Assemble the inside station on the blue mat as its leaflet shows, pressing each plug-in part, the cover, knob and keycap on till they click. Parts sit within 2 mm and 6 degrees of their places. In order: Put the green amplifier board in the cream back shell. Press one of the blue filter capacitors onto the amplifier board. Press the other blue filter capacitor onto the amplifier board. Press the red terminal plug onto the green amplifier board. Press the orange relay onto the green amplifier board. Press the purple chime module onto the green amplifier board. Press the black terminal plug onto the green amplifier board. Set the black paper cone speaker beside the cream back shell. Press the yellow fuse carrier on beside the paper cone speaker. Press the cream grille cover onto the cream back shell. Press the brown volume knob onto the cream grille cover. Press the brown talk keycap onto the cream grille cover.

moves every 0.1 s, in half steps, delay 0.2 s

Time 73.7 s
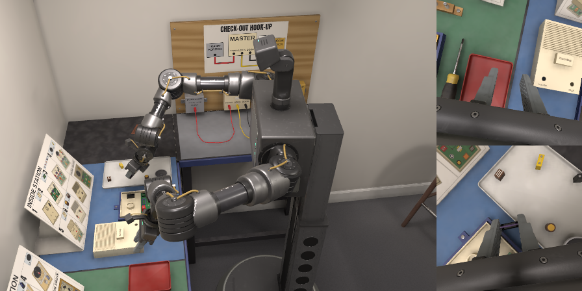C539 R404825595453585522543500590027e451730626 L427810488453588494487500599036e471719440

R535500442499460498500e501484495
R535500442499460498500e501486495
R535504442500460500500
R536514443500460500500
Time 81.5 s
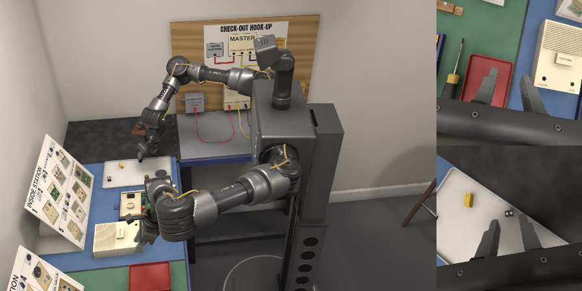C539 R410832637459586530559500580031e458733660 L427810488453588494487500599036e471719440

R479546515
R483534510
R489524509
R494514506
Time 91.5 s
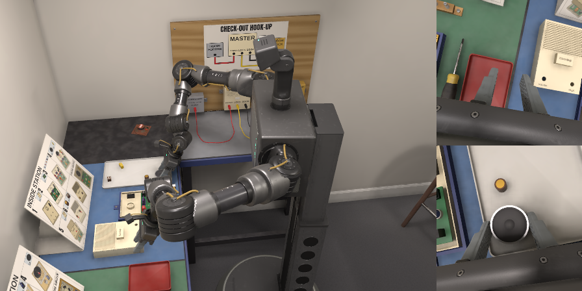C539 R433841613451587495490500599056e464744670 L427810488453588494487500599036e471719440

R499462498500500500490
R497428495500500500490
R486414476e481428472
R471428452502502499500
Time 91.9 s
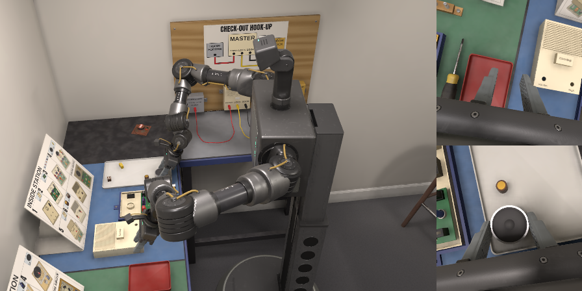C539 R433835613451587494490501599055e463739670 L426810488453588494487500599036e471719440

R455458425502504499500
R443484406
R441498398500504500500
R441500398
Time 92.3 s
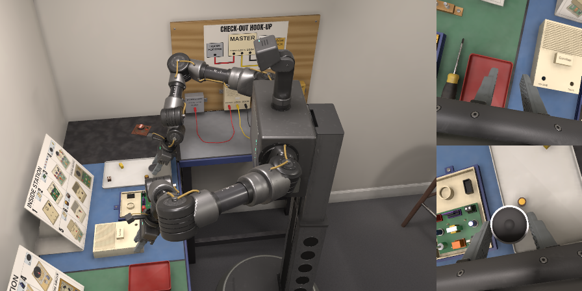C539 R425825599451587496491500600055e456731655 L427810488453588494487500599036e471719440

R443498397499504503500e479506391
R443498397e483504391
R443504401500502500500
R448516410500502500500
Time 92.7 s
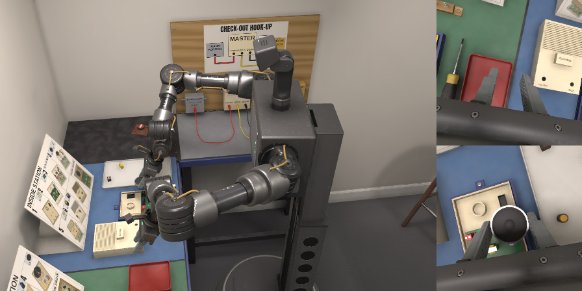C539 R414825581451587497494500600055e453732639 L427810488453588494487500599036e471719440

R465542442
R484558473
R496546498
hold
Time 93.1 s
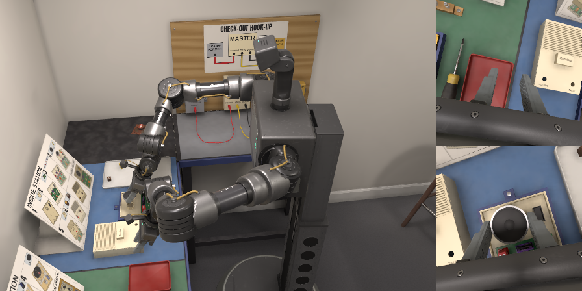C539 R405830566451587498495499600055e452737620 L427810488453588494487500599036e471719440

R499500503
hold
hold
R500508500
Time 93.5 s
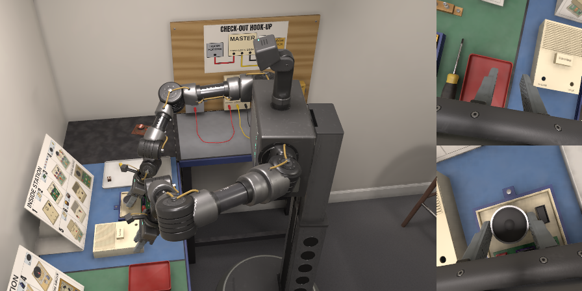C539 R405834566451587497495500600055e452741619 L427810488453588494487500599036e471719440

R499514503
R499516503
R498512501
R500512500
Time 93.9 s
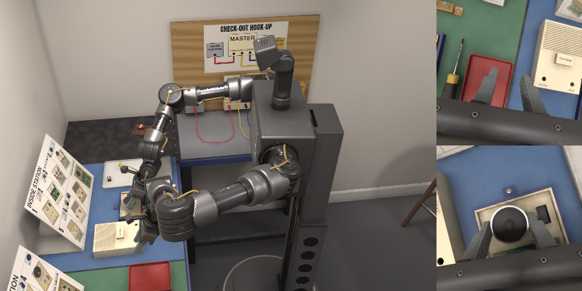C539 R405837566451587498495500600055e452743618 L427810488453588494487500599036e471719440

R500510500
hold
R500502500
hold
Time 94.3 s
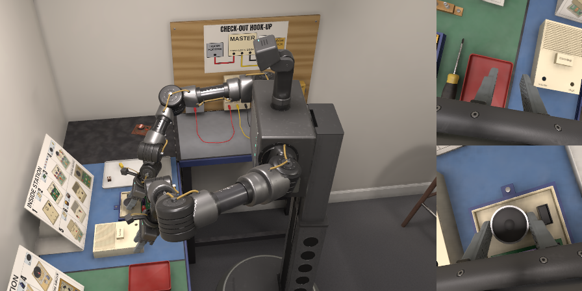C539 R405838566451587498495500600055e452744618 L427810488453588494487500599036e471719440

hold
R500502500500500500514
hold
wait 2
R503474501
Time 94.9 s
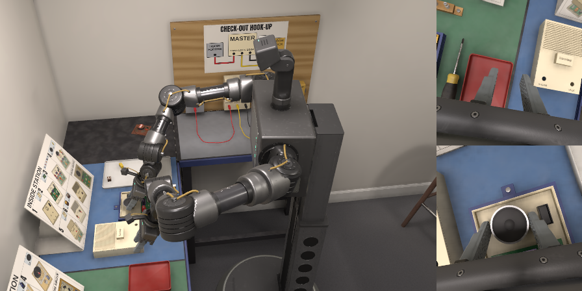C539 R405839566450587497495500600069e452744618 L427810488453588494487500599036e471719440

R503430501
R495416515500508500500
R486448543500522500500
R480488568501534502460e499488514
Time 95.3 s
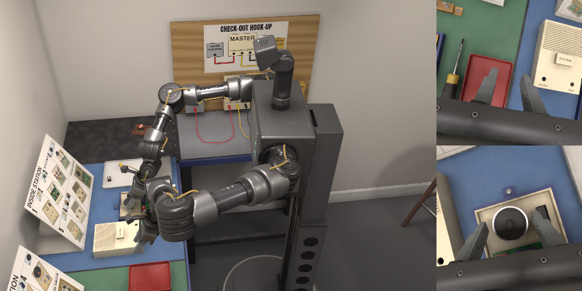C539 R405830566450587497495500600069e452737620 L427810488453588494487500599036e471719440

R476502577501538502460
R476500577501540502461
R479502578503540501500
R481500577501538502500
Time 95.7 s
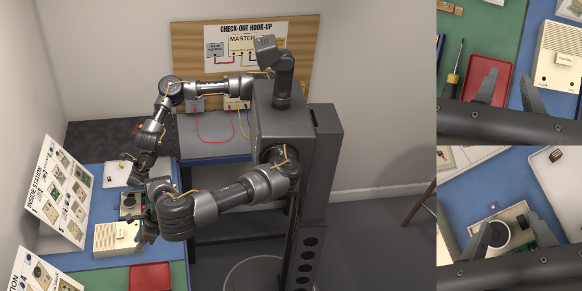C539 R401827579450586509518500598045e452736624 L427810488453588494487500599036e471719440

R481500577501538502500
R480500575501538502500
R482500574501538502500
R481500577503538501500
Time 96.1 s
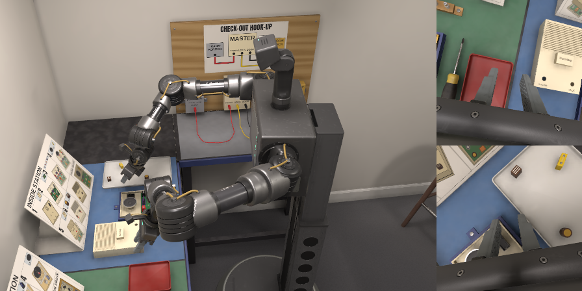C539 R397827593453586521540500591028e452738627 L427810488453588494487500599036e471719440

R481500577503538501500
R482500574501538502500
R482500574501540502500
R479512573501536502500
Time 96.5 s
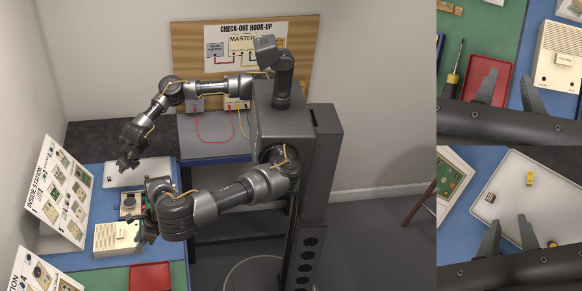C539 R393827608460585533563499578028e452740628 L427810488453588494487500599036e471719440

R476532573501528502500
R478536557501520502500
R488522531
hold
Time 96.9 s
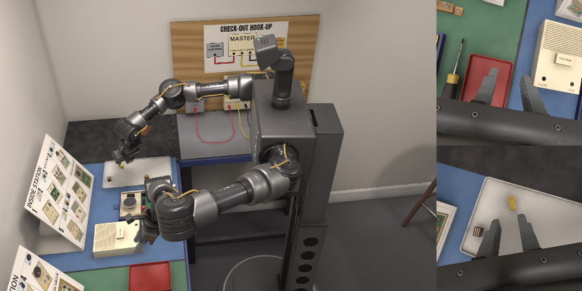C539 R389831624469585543581500558028e452746627 L427810488453588494487500599036e471719440

hold
hold
hold
hold
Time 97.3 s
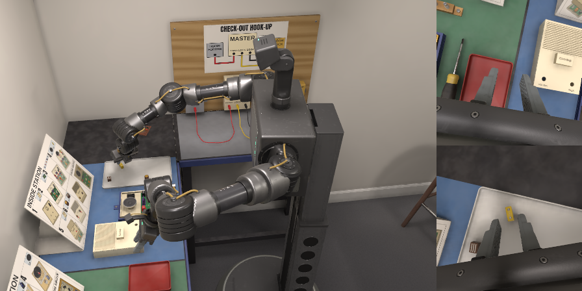C539 R388833626470585544583500556028e453746627 L427810488453588494487500599036e471719440

R493520511
R487538522500498500500
R486546523
R485534518
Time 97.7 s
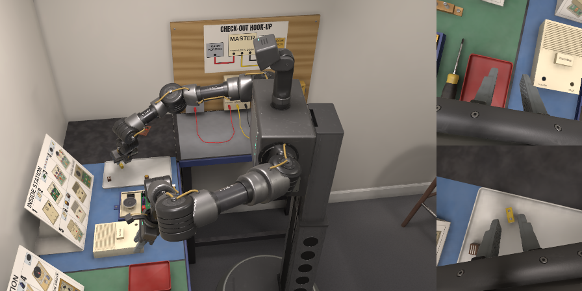C539 R387836629470585544582500557028e453749626 L427810488453588494487500599036e471719440

R491524512
R495512508501500502500
R499506503
hold
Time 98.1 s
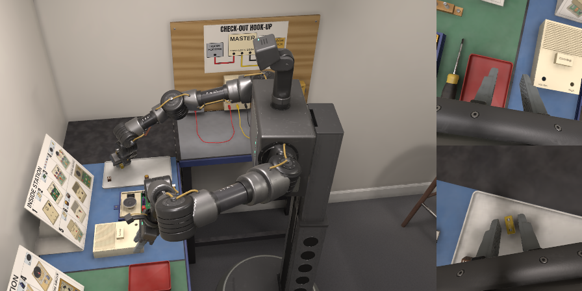C539 R384841631470585544582500557028e454754624 L427810488453588494487500599036e471719440

hold
R498500501500500500472
hold
hold
hold
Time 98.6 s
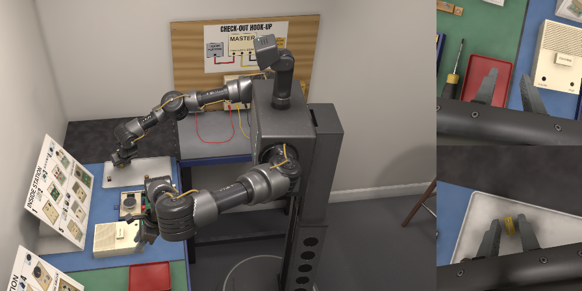C539 R384842632469584544582500557028e454755623 L427810488453588494487500599036e471719440

hold
hold
R500494500
R500462500
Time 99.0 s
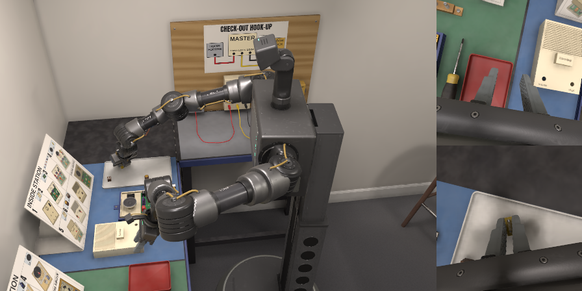C539 R384842632469584544582500557011e454755623 L427810488453588494487500599036e471719440

R502428496500498500500
R506416483500488500500
R514432466499478498500e492432542
R518456449500468500500
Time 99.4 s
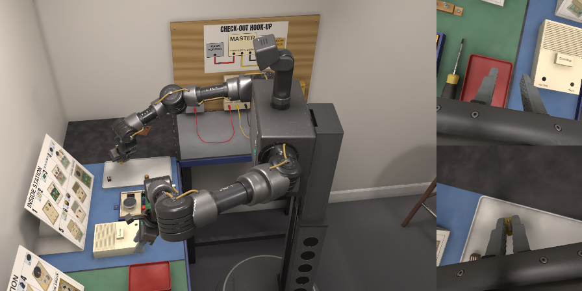C539 R385831630468584543580500560011e453745629 L427810488453588494487500599036e471719440

R522482440500464500500
R521496434500462500500
R522500435499460498500
R524500434499458498500
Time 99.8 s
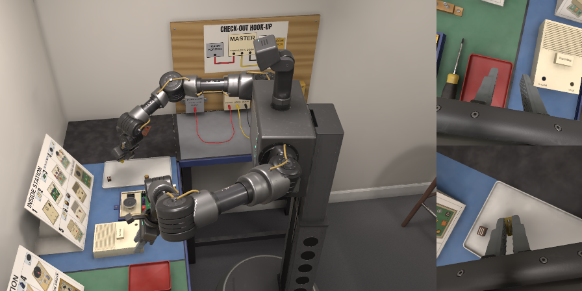C539 R389825619458584535564500577011e452738635 L427810488453588494487500599036e471719440

R524500434500460500500
R522500435500460500500
R524500434500460500500
R524500434500460500500
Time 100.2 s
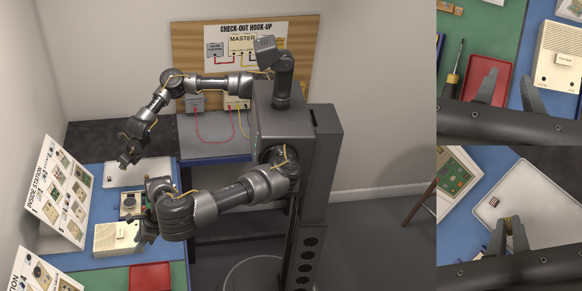C539 R393825607451584523543500590011e452736637 L427810488453588494487500599036e471719440

R525502433499460498500
R524500434497460499500e500488500
R524502434498460501500
R526510435500460500500
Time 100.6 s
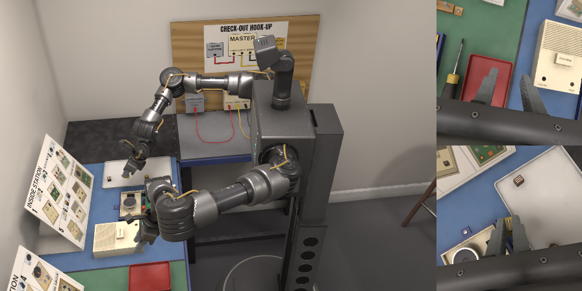C539 R398826592447585507513500599011e452734637 L427810488453588494487500599036e471719440

R524522439500464500500
R517544459500476500500
R508558481500488500500
R502544496
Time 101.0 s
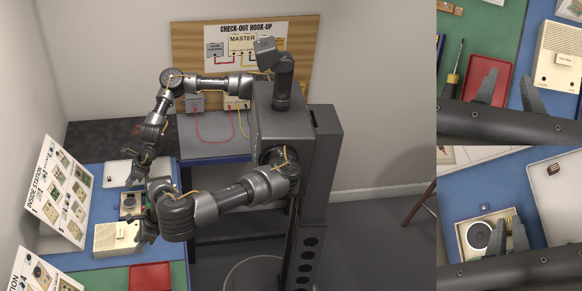C539 R402830581447584495489499599011e452736635 L427810488453588494487500599036e471719440

R500518500
hold
hold
hold
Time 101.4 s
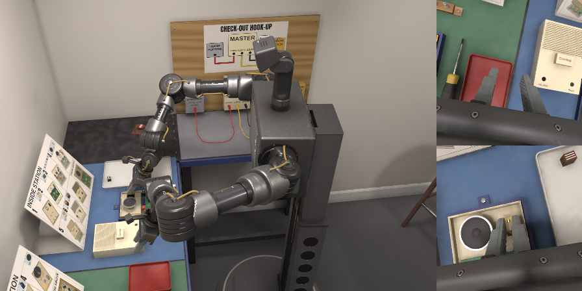C539 R403836580447584494487500599011e452740634 L427810488453588494487500599036e471719440

hold
R498506501
R498510501
R500512500
R500510500
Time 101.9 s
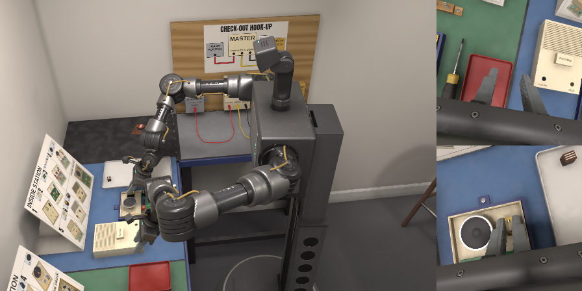C539 R402836580447584494488500599011e452741634 L427810488453588494487500599036e471719440

R500512500
R500512500
hold
R500508500499498498500
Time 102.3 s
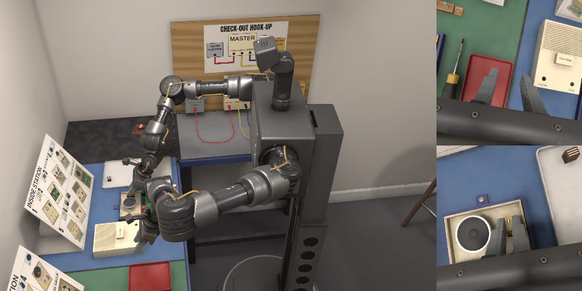C539 R402838580447584494488500599011e452743634 L427810488453588494487500599036e471719440

hold
hold
hold
R500510500
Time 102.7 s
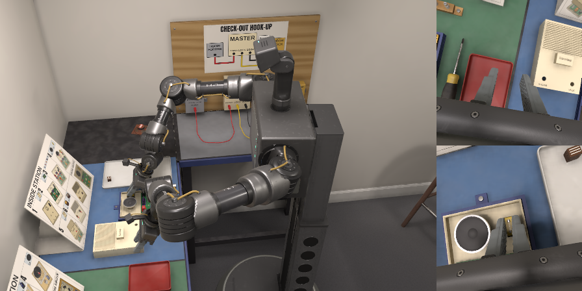C539 R402839580447584493487500599011e452743634 L427810488453588494487500599036e471719440

R500516500
R500522500
R500526500
hold
R500522500
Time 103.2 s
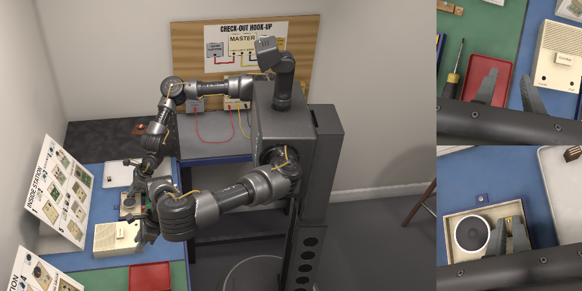C539 R402839580446584493487500599011e452744634 L427810488453588494487500599036e471719440

R500514500
R500504500
R500498500
R500494500
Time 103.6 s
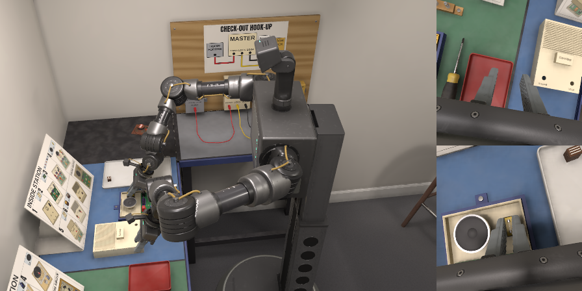C539 R402839580446584493487500599011e452744634 L427810488453588494487500599036e471720440

hold
R500492500
hold
hold
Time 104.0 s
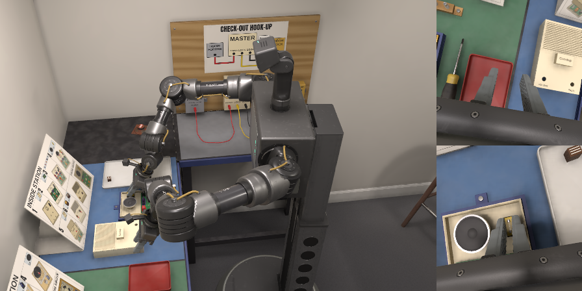C539 R402839580447584493487500599011e452743634 L427810488453588494487500599036e471719440

hold
R500502500
R500506500500500500510
R500506500500500500508
R500502500
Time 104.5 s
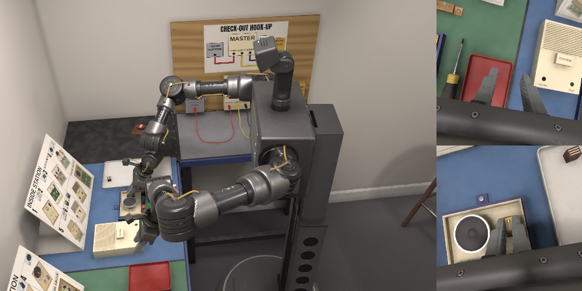C539 R402839580447584493487500599011e452743634 L427810488453588494487500599036e471719440

hold
R501492502 L498500508500500500527
R501454502 L485506542498498501500
R502414508 L471514580498498504500
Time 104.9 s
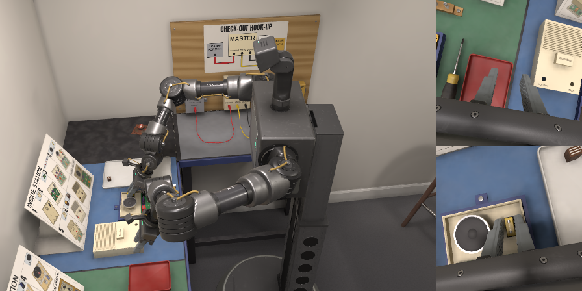C539 R402839580447584493487500599019e452743634 L427810488453588494487500599036e471719440

R503416545499500498500e502430550 L462518607499500505500
R506446587 L459516611499500505500
R508464614 L459516611500500507500
R509466616501500497500 L460524604e463522606
